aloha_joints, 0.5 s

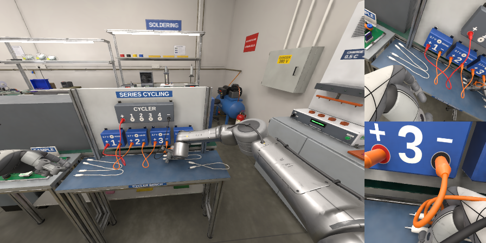R joints 88 27 -101 66 -124 33 -72, 767 45 765, 12 46 -88, 98 -21 2, 0, tips 18 38 123, 20 60 122, 7 47 81, -11 43 71. L joints 58 119 -68 121 -49 37 -122, 461 344 1030, 6 -81 -58, -76 -41 50, 11, tips 17 -32 122, 18 -70 124, 6 -47 80, -11 -44 71. Torso joints 610. Base. Camera 143 -6 1341, 90 -7 -44, -8 -100 0
[1.012, 2.083, -1.194, 2.116, -0.855, 0.652, -2.135, 0.10, 0.017, -0.032, 0.122, 0.018, -0.070, 0.124, 0.006, -0.047, 0.080, -0.011, -0.044, 0.071, 1.536, 0.477, -1.755, 1.158, -2.167, 0.582, -1.265, 0.00, 0.018, 0.038, 0.123, 0.020, 0.060, 0.122, 0.007, 0.047, 0.081, -0.011, 0.043, 0.071, 0.610, 0.000, 0.000, 0.000]

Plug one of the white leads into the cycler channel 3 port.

[1.014, 2.090, -1.196, 2.121, -0.849, 0.651, -2.140, 0.10, 0.016, -0.031, 0.122, 0.018, -0.070, 0.124, 0.006, -0.047, 0.080, -0.011, -0.044, 0.070, 1.574, 0.483, -1.762, 1.223, -2.122, 0.668, -1.250, 0.00, 0.019, 0.046, 0.120, 0.020, 0.056, 0.121, 0.007, 0.047, 0.077, -0.011, 0.044, 0.068, 0.610, 0.000, 0.000, 0.000]
